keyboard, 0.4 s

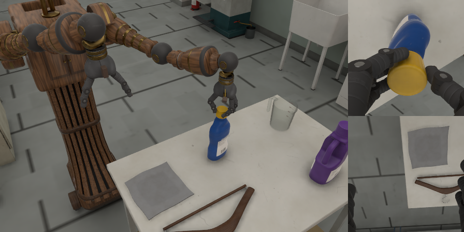R -233 554 774, 0 100 0, 87 0 50, 126, tips 0 -75 145, 23 74 147, 0 74 147, -23 74 147. L 194 782 972, -1 100 -2, -97 0 23, 41, tips 0 32 144, 23 -6 147, 0 -27 146, -23 -22 146. Camera 1049, -1 64 77, 100 2 0

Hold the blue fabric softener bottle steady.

R> d3 L> d1 w1 x15
